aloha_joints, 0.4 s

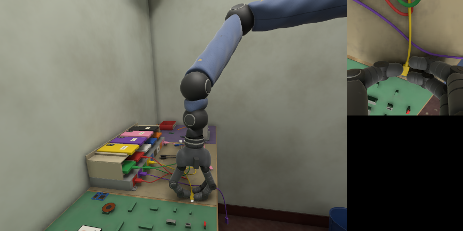R joints 94 12 -126 99 -50 -3 -39, 702 57 805, 4 10 -99, -82 -56 -9, 7, tips 0 -15 159, 15 15 160, -15 14 161. Torso joints 785. Base. Camera 495 499 1200, 49 -84 -23, -87 -49 -5
[1.642, 0.209, -2.191, 1.725, -0.866, -0.053, -0.685, 0.04, 0.000, -0.015, 0.159, 0.015, 0.015, 0.160, -0.015, 0.014, 0.161, 0.785, 0.000, 0.000, 0.000]

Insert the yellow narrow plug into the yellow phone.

[1.639, 0.210, -2.191, 1.722, -0.861, -0.055, -0.689, 0.00, 0.000, -0.011, 0.157, 0.015, 0.012, 0.159, -0.015, 0.008, 0.158, 0.785, 0.000, 0.000, 0.000]
